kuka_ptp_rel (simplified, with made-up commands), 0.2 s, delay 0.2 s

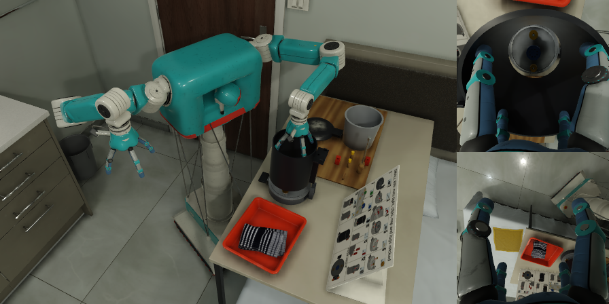R joints 54 104 -22 102 -66 116 114, 321 -495 450, 0 0 -100, 0 100 0, 126, tips 0 -73 123, 72 0 123, 0 72 123, -72 0 123. L joints 95 42 -81 97 -79 84 -33, 445 99 259, -1 1 -100, -29 -96 0, 126, tips 0 80 118, 75 0 123, 0 -71 125, -75 0 123. Torso joints 495. Base. Camera 1149 -697 1239, -59 40 -70, 59 81 -3

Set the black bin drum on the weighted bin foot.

R: PTP_REL {A1 0.11, A2 -0.18, A3 -0.01, A4 -0.09, A5 -0.11, A6 0.14, A7 0.05}
L: PTP_REL {A1 -0.02, A2 -0.08, A3 0.01, A4 -0.26, A5 0.12, A6 0.08, A7 0.06}
L: SET_middle({middle_x 0.0, middle_y 0.0, middle_z 1.0})
